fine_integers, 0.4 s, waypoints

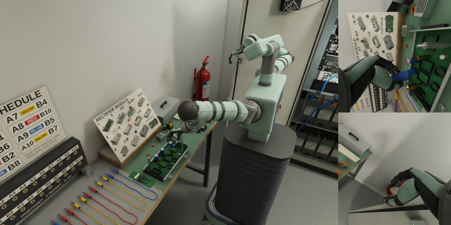R 296 -408 371, 0 0 -100, 98 -18 0, 39, tips 13 14 105, 20 64 106, 5 65 105. L 383 351 142, 11 62 -77, -98 19 1, 19, tips 12 -23 105, 21 -53 106, 6 -54 105. Base. Camera -119 1124 995, 45 -69 -57, -85 -53 -4
29601,-40761,37064,24120,20120,12,3852,1291,1350,10485,2004,6449,10580,537,6476,10546,38337,35072,14186,-16280,19725,5909,1861,1241,-2259,10463,2060,-5315,10566,556,-5445,10497,0,0,0

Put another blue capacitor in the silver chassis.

29644,-40700,37085,24122,20121,-4,3855,1279,1333,10484,2002,6450,10578,535,6425,10545,36148,40457,7543,-16425,16706,8450,397,1336,-3518,10162,1937,-4712,10379,527,-5056,10340,5,-5,0
